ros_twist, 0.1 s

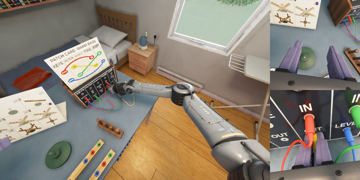R 754 -87 56, 76 29 -58, 36 -93 1, 11. L 457 327 353, 63 -8 -77, -12 -99 1, 50. Base. Camera 223 -36 688, 51 -29 -81, -49 -87 0

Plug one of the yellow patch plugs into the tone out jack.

right_twist: {linear: {x: -0.034, y: -0.003, z: -0.004}, angular: {x: 0.00, y: 0.00, z: 0.00}}
right_gripper: {position: 0.000}
left_twist: {linear: {x: 0.000, y: 0.000, z: 0.000}, angular: {x: 0.00, y: 0.00, z: 0.00}}
left_gripper: {position: 0.050}
cmd_vel: {linear: {x: 0.000, y: 0.000}, angular: {z: 0.00}}
